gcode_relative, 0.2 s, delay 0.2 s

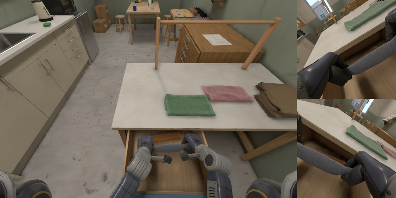R 351 -197 763, 10 15 -98, 99 1 11, 8, tips 13 28 124, 22 51 126, 3 51 127, -13 48 123, -28 88 110. L 340 -14 764, 10 -15 -98, -99 0 -10, 5, tips 15 -30 125, 22 -51 126, 4 -50 127, -13 -48 122, -28 -48 109. Base. Head 0 48. Camera 110 -1 1415, 67 0 -74, 0 -100 0

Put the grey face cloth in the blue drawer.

T1 G91 G1 X0.6 Y0.0 Z-21.0 A0.1 B-0.8 C0.0 S0.0
T2 G91 G1 X1.1 Y-0.1 Z-21.6 A0.0 B-0.2 C0.0 S0.0
